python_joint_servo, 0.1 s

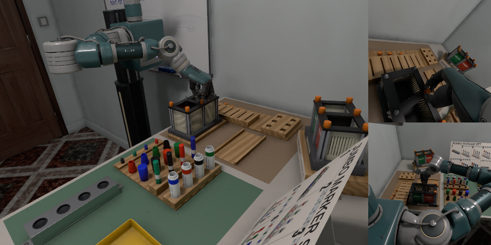R joints 98 56 -98 120 73 -54 36, 501 -84 142, -1 2 -100, 82 58 1, 8, tips 15 36 125, 25 58 126, 6 59 125, -10 42 57, -22 42 52. Torso joints 649. Base. Camera 1055 -723 490, -64 62 -46, 72 69 -8
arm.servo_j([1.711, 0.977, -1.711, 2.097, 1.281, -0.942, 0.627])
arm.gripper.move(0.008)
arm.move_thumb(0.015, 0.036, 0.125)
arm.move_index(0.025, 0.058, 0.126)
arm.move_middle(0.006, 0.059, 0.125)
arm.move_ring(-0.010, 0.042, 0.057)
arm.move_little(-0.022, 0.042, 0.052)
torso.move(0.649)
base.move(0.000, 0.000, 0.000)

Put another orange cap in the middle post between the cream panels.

arm.servo_j([1.712, 0.976, -1.710, 2.097, 1.282, -0.943, 0.627])
arm.gripper.move(0.000)
arm.move_thumb(0.015, 0.037, 0.124)
arm.move_index(0.024, 0.056, 0.125)
arm.move_middle(0.006, 0.058, 0.125)
arm.move_little(-0.021, 0.041, 0.052)
